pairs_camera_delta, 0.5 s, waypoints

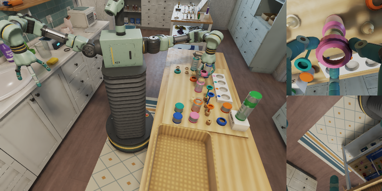R -578 -101 813, 0 73 68, 99 -8 8, 142, tips 0 -82 147, 71 41 147, -71 41 147. L 423 -161 1054, 0 73 68, -2 -68 73, 51, tips 0 33 146, 29 -17 146, -29 -17 146. Base. Camera 780, 0 -73 -68

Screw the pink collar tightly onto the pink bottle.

R: position x=+0 y=+0 z=+0 rotation rx=+0.1 ry=+0.0 rz=-0.1 | L: position x=+0 y=+34 z=+32 rotation rx=+0.0 ry=+0.0 rz=+0.1 grip=-15 thumb thumb_x=+0 thumb_y=-20 thumb_z=-7 index index_x=-26 index_y=+14 index_z=-12 middle middle_x=+26 middle_y=+15 middle_z=-12
